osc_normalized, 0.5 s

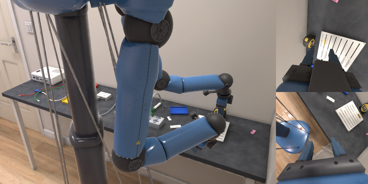R 333 -17 948, 5 53 -85, 83 44 33, 58. L 575 276 917, 22 30 -93, -55 -75 -38, 50. Base. Camera -15 -760 1610, 11 88 -46, 99 -14 -2

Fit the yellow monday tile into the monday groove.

done
